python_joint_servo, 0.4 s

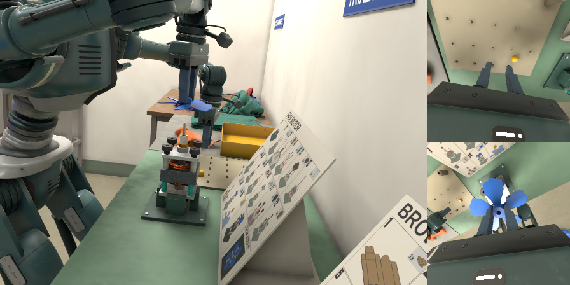R joints 107 22 -85 111 -71 94 -78, 346 -26 285, 0 0 -100, -19 -98 0, 25. L joints 78 66 -90 124 -100 84 -122, 362 261 102, -1 -1 -100, 0 -100 1, 32. Torso joints 380. Base. Camera 520 -864 421, -12 96 -27, 98 15 11
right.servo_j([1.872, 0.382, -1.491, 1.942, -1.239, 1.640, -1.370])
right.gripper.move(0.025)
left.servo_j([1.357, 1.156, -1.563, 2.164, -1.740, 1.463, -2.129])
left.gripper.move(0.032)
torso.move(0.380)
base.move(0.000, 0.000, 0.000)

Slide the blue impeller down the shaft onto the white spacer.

right.servo_j([1.850, 0.364, -1.508, 1.944, -1.270, 1.616, -1.356])
right.gripper.move(0.000)
left.servo_j([1.357, 1.157, -1.563, 2.164, -1.739, 1.462, -2.130])
